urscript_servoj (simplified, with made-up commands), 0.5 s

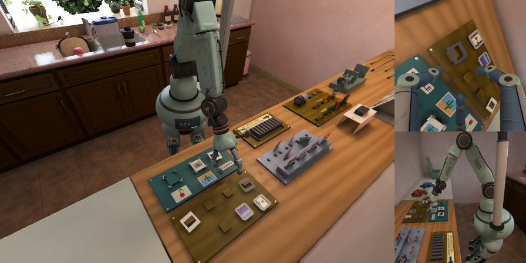R joints -8 21 129 -35 -11 86, 484 104 78, 51 20 -84, 68 -68 26, 71, tips 0 -44 147, 38 22 147, -37 22 147. Torso joints 291. Base. Camera 904 -124 694, -72 15 -68, 20 98 1
servoj([-0.1459, 0.3629, 2.2461, -0.6167, -0.1841, 1.4946])
rq_move(128)
set_thumb([0.000, -0.044, 0.147])
set_index([0.038, 0.022, 0.147])
set_middle([-0.037, 0.022, 0.147])
set_torso([0.291])
set_base([0.000, 0.000, 0.0000])

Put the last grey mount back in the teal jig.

servoj([-0.3005, 0.4706, 2.1136, 0.1862, -0.2110, 0.8485])
rq_move(127)
set_middle([-0.037, 0.021, 0.146])
set_base([0.000, 0.000, -0.0002])
